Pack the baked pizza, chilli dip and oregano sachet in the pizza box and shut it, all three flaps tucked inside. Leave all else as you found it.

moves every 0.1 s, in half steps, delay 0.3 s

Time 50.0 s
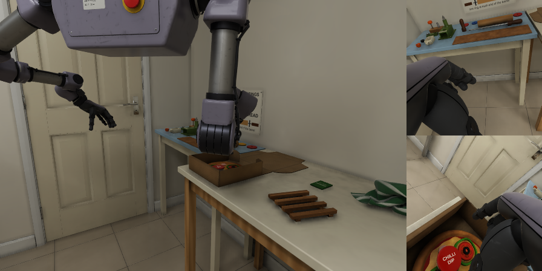C512 R516568479500600501426500568071t515488623i526605624m505543575r489540568l473537561e506535392 L379553518529594481446500416096t515512623i526395624m505394625r484394622l460398603e326487433

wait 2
R543502490500506500500t500506501i500496501
R586504479500510500500t500510501i499492501
R611504472500512500500t500512501i499490501
R610504474500514500500t500512499i499490500
R606506474500514502500t500511494i499490497
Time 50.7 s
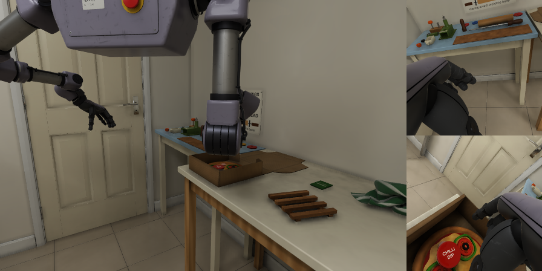C512 R521568478500600501428500570067t515491624i526603625m505543574r489540566l473537560e510535390 L378553518529594481446500416096t515512623i526395624m505394625r484394622l460398603e326487433

R608504474500514502500t500507495i499489492
R610504474502514500500t500505494i500495496
R608506474502514500500t500502498i500498497
R605506472500514500500t500505499i500497501m500500499r500500499
R608504474500514500500t500500499i500499498m500501500r500500501
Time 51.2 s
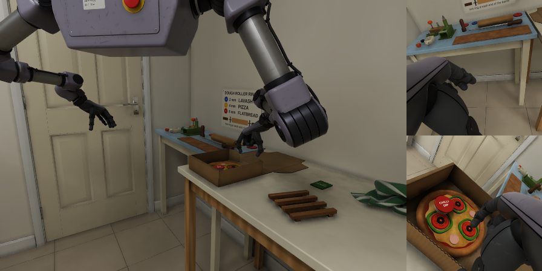C512 R552569470500600500438500578040t515508619i524584620m505543574r489540566l473537560e557518373 L379553518529594481446500416096t515512623i526395624m505394625r484394622l460398603e326487433

R608504474500514500500t500502500i500498500m500501500r500501500
R604504475500512500500t500505500i500495500m500500498r500500498l500501498
R606504474500512500500t500499499i500501498m500499500r500500499l500501500
R606504475502514500500t500501500i500498499
R606506475500514500500t500504500i500496499m500500498r500500498l500500499
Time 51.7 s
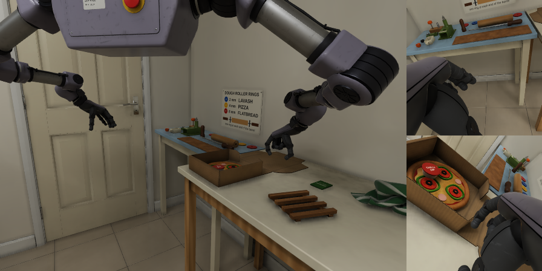C512 R579571463499600500448499585036t515512618i524582620m505544574r489540566l473537559e579494369 L379553518529594481446500416096t515512623i526395624m505394625r484394622l460398603e326487433

R606506474500514498500t500497499i500502499m500500501r500500501l500500501
R606504476500514498500t500496499
R600504475500512500500m500500502
R564502484
R521502493500502500500
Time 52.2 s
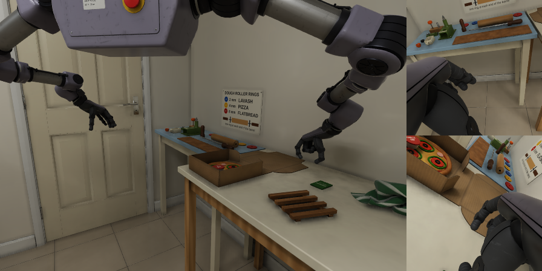C512 R603572457500600501457499590033t515513617i524580618m505543573r489540564l473538559e586484372 L379553518529594481446500416096t515512623i526395624m505394625r484394622l460398603e326487433

hold
hold
R504536499498500498500
R504570499
R496586501
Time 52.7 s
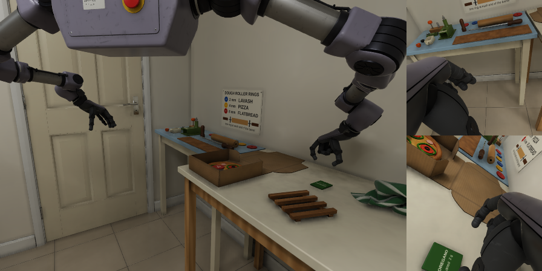C512 R614572454500600501461499592039t515509616i524583617m505543574r489540566l473538560e587484375 L379553518529594481446500416096t515512623i526395624m505394625r484394622l460398603e326487433

R498576500
R502562500498500498500
R502550500
R500538500
R500532500
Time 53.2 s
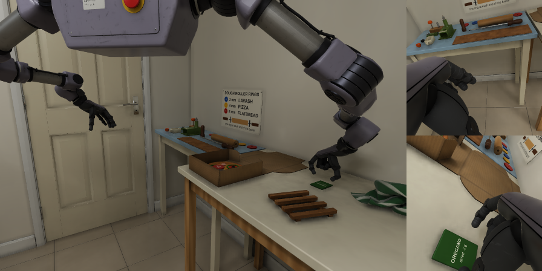C512 R615590454500600500461500592039t515509616i524583617m505543574r489540566l473538560e577503383 L379553518529594481446500416096t515512623i526395624m505394625r484394622l460398603e326487433

R500520500
hold
Ri500500501
Rt498500501
Rt498503498i500498498
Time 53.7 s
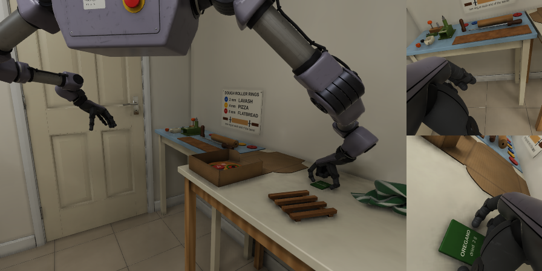C512 R615595454500600499461501592039t517509616i524583617m505543574r489540566l473538560e575506388 L379553518529594481446500416096t515512623i526395624m505394625r484394622l460398603e326487433

R498512496t499506493i500495493
R498516498
R498514500t500505495i500495496
R498508500t500502500l500500499
Rt500505500i500495499m500500497r500500497l500500497
hold
Rt500504499m500500497r500500497
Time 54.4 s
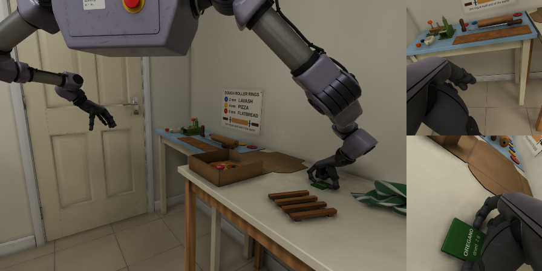C512 R615597454500600499461501592031t516515609i524578609m505543574r489540566l473538560e574507389 L379553518529594481446500416096t515512623i526395624m505394625r484394622l460398603e326487433

Rm500500497r500500497l500500498
hold
Rt500505500i500495500m500500497r500500497l500500498
hold
Rm500500497r500501498l500500498
hold
